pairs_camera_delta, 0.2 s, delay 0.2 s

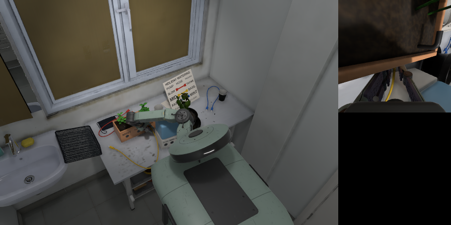R -133 116 1817, 44 32 84, 69 -72 -8, 16. Base. Camera 1404, 0 -72 -70

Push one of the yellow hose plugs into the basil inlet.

position x=-8 y=-8 z=+9 rotation rx=+2.0 ry=-0.7 rz=+0.0 grip=-16 | base forward=+0 left=+0 turn_left=+0.0
